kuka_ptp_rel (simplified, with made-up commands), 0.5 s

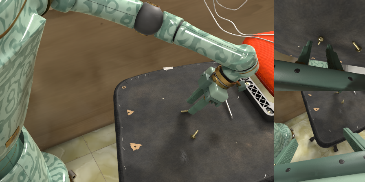R joints 52 52 -47 118 -101 66 -90, 472 -95 666, -5 82 -57, 94 23 24, 110. L joints 78 34 -56 53 133 -143 87, 565 326 572, -54 -16 -83, 29 -96 0, 34. Torso joints 80. Camera 606 -403 1300, -21 70 -69, 96 29 1

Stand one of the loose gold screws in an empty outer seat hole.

L: PTP_REL {A1 -0.76, A2 -1.61, A3 1.02, A4 -2.75, A5 -3.35, A6 1.39, A7 -3.24}
